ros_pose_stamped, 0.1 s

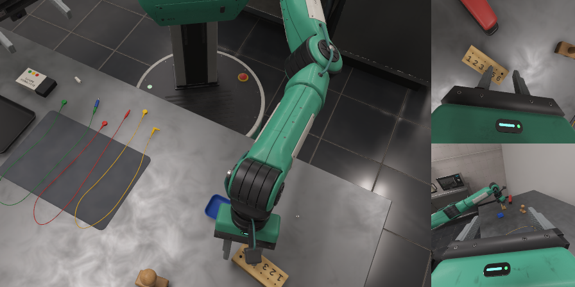R 449 -316 307, 78 61 -14, 62 -79 0, 110. L 841 10 45, 30 -11 -95, -34 -94 0, 45. Camera 1028 -69 839, -49 7 -87, 13 99 1
right_pose: {position: {x: 0.4491, y: -0.3161, z: 0.3067}, orientation: {x: -0.714, y: -0.248, z: -0.620, w: 0.212}}
right_gripper: {position: 0.1100}
left_pose: {position: {x: 0.8411, y: 0.0101, z: 0.0453}, orientation: {x: 0.972, y: -0.172, z: 0.161, w: 0.028}}
left_gripper: {position: 0.0451}

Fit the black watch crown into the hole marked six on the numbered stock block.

right_pose: {position: {x: 0.4489, y: -0.3161, z: 0.3068}, orientation: {x: -0.714, y: -0.248, z: -0.620, w: 0.211}}
left_pose: {position: {x: 0.8340, y: 0.0134, z: 0.0748}, orientation: {x: 0.964, y: -0.171, z: 0.203, w: 0.034}}
